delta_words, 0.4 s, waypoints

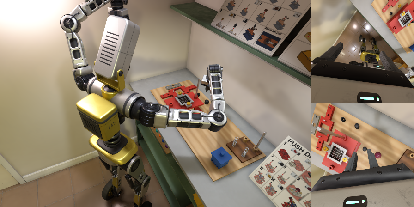R 343 731 944, 16 92 35, 90 1 -43, 30. L -201 419 1111, 0 100 0, 81 0 -58, 110. Base. Camera 987, 0 66 75, 100 0 0

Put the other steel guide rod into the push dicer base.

R right 58 down 7 near 105 cw 25 L right 0 B500500500
